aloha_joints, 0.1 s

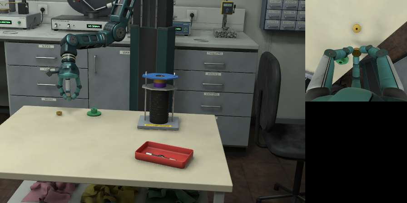R joints 17 17 74 33 -67 123, 518 -77 77, 0 0 -100, -84 -55 0, 19, tips 0 -17 152, 16 9 152, -15 8 152. Torso joints 730. Base. Camera 1868 1031 602, -85 -44 -30, -46 89 3
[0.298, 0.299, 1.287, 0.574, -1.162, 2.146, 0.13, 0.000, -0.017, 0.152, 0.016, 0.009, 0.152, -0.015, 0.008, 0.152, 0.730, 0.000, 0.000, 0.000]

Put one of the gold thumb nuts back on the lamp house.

[0.298, 0.301, 1.285, 0.573, -1.162, 2.147, 0.02, 0.000, -0.005, 0.146, 0.001, 0.001, 0.144, 0.002, -0.001, 0.143, 0.755, 0.000, 0.000, 0.000]
